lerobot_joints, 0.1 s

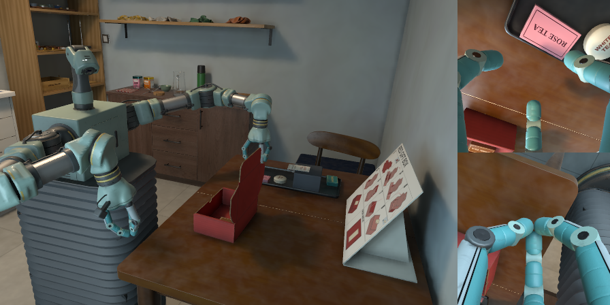R joints 97 75 -79 138 130 -107 -63, 363 -298 122, 22 13 -97, -93 34 -17, 3, tips 0 -9 146, 8 4 147, -8 5 146. L joints 106 44 -106 73 -112 108 46, 576 349 108, 0 -1 -100, 60 80 -1, 70, tips 0 43 147, 37 -21 146, -37 -21 147. Torso joints 196. Base. Camera 793 -962 620, -24 91 -34, 96 27 4
{"right_j1.pos": 97.0, "right_j2.pos": 74.8, "right_j3.pos": -78.5, "right_j4.pos": 137.7, "right_j5.pos": 130.3, "right_j6.pos": -106.9, "right_j7.pos": -63.1, "right_grip.pos": 2, "right_thumb_x.pos": 0.0, "right_thumb_y.pos": -9.3, "right_thumb_z.pos": 146.4, "right_index_x.pos": 8.4, "right_index_y.pos": 4.4, "right_index_z.pos": 146.6, "right_middle_x.pos": -8.3, "right_middle_y.pos": 5.0, "right_middle_z.pos": 146.4, "left_j1.pos": 106.5, "left_j2.pos": 44.4, "left_j3.pos": -106.1, "left_j4.pos": 73.3, "left_j5.pos": -111.9, "left_j6.pos": 108.1, "left_j7.pos": 45.8, "left_grip.pos": 49, "left_thumb_x.pos": 0.0, "left_thumb_y.pos": 42.8, "left_thumb_z.pos": 146.6, "left_index_x.pos": 37.1, "left_index_y.pos": -21.4, "left_index_z.pos": 146.3, "left_middle_x.pos": -37.1, "left_middle_y.pos": -21.2, "left_middle_z.pos": 146.6, "t1.pos": 196.1, "forward.pos": 0.0, "left.pos": 0.0, "turn_left.pos": 0.0}

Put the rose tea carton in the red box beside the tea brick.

{"right_j1.pos": 97.0, "right_j2.pos": 74.7, "right_j3.pos": -78.5, "right_j4.pos": 137.6, "right_j5.pos": 130.3, "right_j6.pos": -106.9, "right_j7.pos": -63.2, "right_grip.pos": 2, "right_thumb_x.pos": 0.0, "right_thumb_y.pos": -9.3, "right_thumb_z.pos": 146.4, "right_index_x.pos": 8.4, "right_index_y.pos": 4.5, "right_index_z.pos": 146.2, "right_middle_x.pos": -8.6, "right_middle_y.pos": 5.2, "right_middle_z.pos": 146.6, "left_j1.pos": 103.3, "left_j2.pos": 45.9, "left_j3.pos": -106.3, "left_j4.pos": 70.7, "left_j5.pos": -112.1, "left_j6.pos": 104.9, "left_j7.pos": 43.4, "left_grip.pos": 49, "left_thumb_x.pos": 0.0, "left_thumb_y.pos": 43.1, "left_thumb_z.pos": 146.6, "left_index_x.pos": 37.4, "left_index_y.pos": -21.6, "left_index_z.pos": 146.4, "left_middle_x.pos": -36.8, "left_middle_y.pos": -21.6, "left_middle_z.pos": 146.7, "t1.pos": 196.0, "forward.pos": 0.0, "left.pos": 0.0, "turn_left.pos": 0.0}
